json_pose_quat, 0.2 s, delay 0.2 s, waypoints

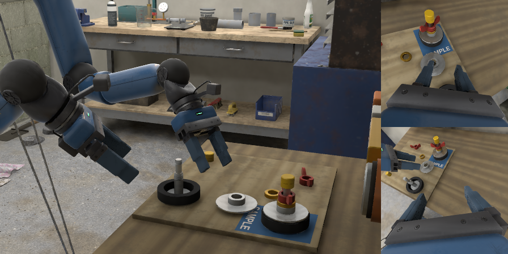R 478 -274 986, 63 35 -69, 44 -89 -5, 94. L 605 -69 915, 52 -43 -74, -64 -77 0, 52. Camera 781 -1082 1331, -21 93 -31, 98 22 0
{"right": {"position": [0.478, -0.274, 0.986], "rotation": [0.111, -0.898, -0.201, -0.375], "gripper": 0.094}, "left": {"position": [0.605, -0.069, 0.915], "rotation": [0.124, 0.877, -0.316, 0.340], "gripper": 0.052}}

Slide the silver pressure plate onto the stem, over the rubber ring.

{"left": {"position": [0.642, -0.066, 0.895], "rotation": [0.125, 0.875, -0.324, 0.337]}}
